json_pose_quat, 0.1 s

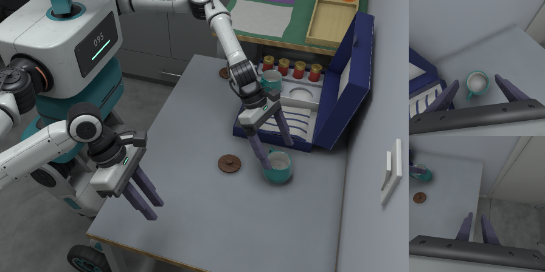R 451 -360 220, 42 1 -91, 0 -100 -1, 26. L 674 -5 99, 50 -19 -85, -36 -93 0, 108. Base. Camera 717 -773 945, -23 65 -72, 95 32 -1
{"right": {"position": [0.451, -0.360, 0.220], "rotation": [0.003, -0.976, -0.001, -0.216], "gripper": 0.026}, "left": {"position": [0.674, -0.005, 0.099], "rotation": [0.052, 0.945, -0.175, 0.273], "gripper": 0.108}, "base": [0.000, 0.000, 0.000]}

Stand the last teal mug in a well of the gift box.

{"right": {"position": [0.451, -0.360, 0.219]}, "left": {"position": [0.678, -0.007, 0.075], "rotation": [0.053, 0.944, -0.179, 0.273]}}
